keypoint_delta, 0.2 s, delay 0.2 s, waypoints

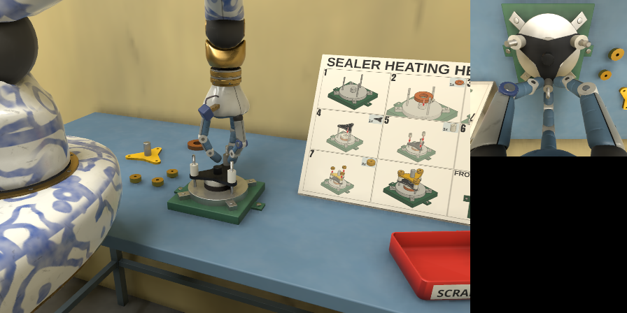R -18 324 768, 0 100 -1, -61 0 79, 19, tips 0 -17 146, 15 9 147, -15 8 147. Base. Camera 404, 0 39 92, 100 0 0

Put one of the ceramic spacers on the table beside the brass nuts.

R501500500487499514510499485t500505500i495497500m505497500 B500500500
